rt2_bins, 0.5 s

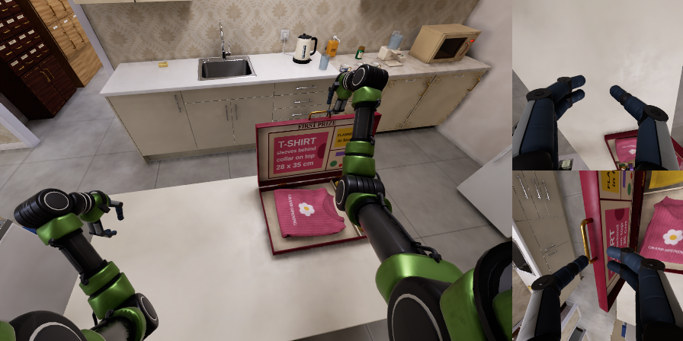R 825 -389 480, 40 3 -92, -91 -6 -40, 26, tips 0 -22 145, 12 21 147, -12 21 146. L 472 442 290, 0 0 -100, 95 -30 0, 35, tips 0 27 145, 12 -26 147, -12 -26 147. Base. Head -6 49. Camera 113 -8 929, 65 -7 -75, -10 -100 0

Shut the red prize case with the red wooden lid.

0 150 132 124 128 128 128 202 128 128 128 128 128 128 128 128 128 128 128 128 128 128 128 182 128 128 128 128 128 128 128 128 128 128 128 128 128 128
